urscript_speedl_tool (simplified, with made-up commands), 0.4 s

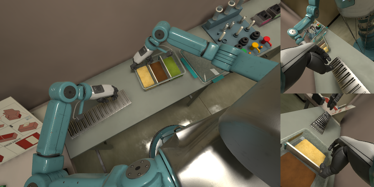R -27 733 408, 1 100 1, -92 2 -39, 36, tips 16 12 112, 16 82 113, 6 44 73. L -167 653 205, 0 100 0, -88 0 -47, 14, tips 15 -32 124, 21 -62 125, 4 -61 125. Base. Camera 786, -5 94 33, 100 5 0

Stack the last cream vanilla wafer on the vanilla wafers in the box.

right: speedl(in_tool([0.000, -0.001, -0.046, 0.00, 0.00, 0.00]), a=5)
right: rq_move(159)
right: set_thumb([0.000, 0.000, 0.000])
right: set_index([0.000, 0.000, 0.000])
right: set_middle([0.000, 0.000, 0.000])
left: speedl(in_tool([0.000, 0.000, 0.000, 0.00, 0.00, 0.00]), a=5)
left: rq_move(217)
left: set_thumb([0.000, 0.000, 0.000])
left: set_index([0.000, 0.000, 0.000])
left: set_middle([0.000, 0.000, 0.000])
set_base([0.000, 0.000, 0.000])
